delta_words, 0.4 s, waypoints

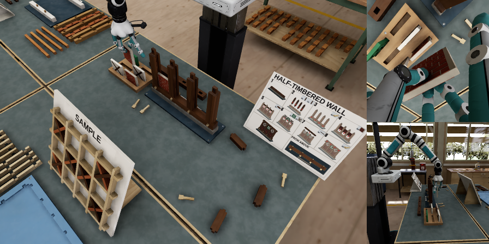R -279 741 981, -1 100 -1, -77 -1 -63, 9, tips 0 -13 147, 95 -31 143, 7 11 146, -7 10 147, -96 -31 143. Base. Camera 1007, -1 81 59, 100 1 0

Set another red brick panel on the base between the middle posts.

R right 94 up 62 near 85 ccw 1 close 9t500511494i504499497m496492495r505491495l496499497 B500500500
